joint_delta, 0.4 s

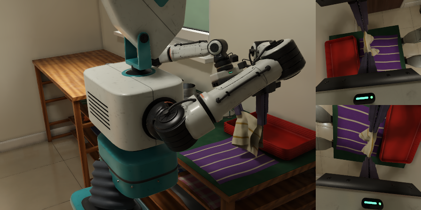R joints 120 18 -114 84 -63 78 -34, 502 -72 177, 6 1 -100, 100 4 6, 2. L joints 93 34 -80 94 102 -77 -28, 497 42 178, 7 -43 -90, -100 -4 -6, 2. Torso joints 310. Base. Camera -364 -935 702, 44 83 -35, 87 -48 -5

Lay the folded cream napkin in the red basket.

R471471475423467463448498 L494471470431462549450498 T499 B500500500
